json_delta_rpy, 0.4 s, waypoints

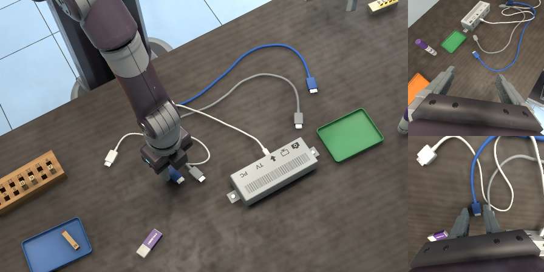R 497 -182 43, 0 0 -100, -8 100 0, 33. L 447 301 144, 41 -55 -73, -91 -32 -26, 94. Camera 1001 -399 1270, -38 23 -90, 62 78 -6

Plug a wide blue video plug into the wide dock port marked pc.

{"right": {"position": {"x": -0.2, "y": 0.1, "z": -23.6}, "grip": 0.31}, "left": {"position": {"x": -0.1, "y": 0.0, "z": 0.0}, "rotation": {"roll": 0.0, "pitch": -0.1, "yaw": 0.0}}}
